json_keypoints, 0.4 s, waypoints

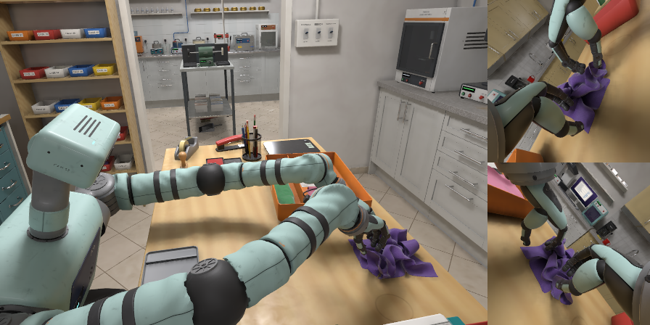R 776 -18 966, 18 5 -98, 95 26 19, 18, tips 13 24 105, 18 55 105, 3 54 105. L 797 67 940, 17 -11 -98, -80 56 -20, 32, tips 13 -17 104, 18 -62 105, 4 -62 105. Base. Camera 430 -553 1448, 11 90 -41, 99 -13 -3
{"right": {"points": [754.3, -24.4, 1084.0, 758.2, -22.7, 962.6, 793.8, -13.1, 969.7], "thumb": [13.0, 24.2, 104.8], "index": [17.6, 54.5, 105.1], "middle": [3.4, 54.3, 105.3]}, "left": {"points": [776.4, 79.9, 1057.8, 775.8, 81.2, 934.9, 817.8, 51.8, 945.6], "thumb": [12.6, -17.0, 104.3], "index": [18.0, -61.9, 105.1], "middle": [3.7, -61.9, 105.3]}, "base": [0.0, 0.0, 0.000]}

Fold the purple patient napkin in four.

{"right": {"points": [756.0, -24.4, 1068.0, 760.1, -22.8, 946.6, 795.9, -13.5, 953.8], "thumb": [13.1, 23.9, 104.8], "index": [17.5, 54.5, 105.2], "middle": [3.4, 54.9, 105.3]}, "left": {"points": [780.0, 77.3, 1043.7, 779.6, 78.7, 921.0, 821.4, 49.4, 931.5], "thumb": [12.8, -16.8, 104.3], "index": [17.9, -61.6, 105.1]}, "base": [0.0, -0.9, 0.000]}
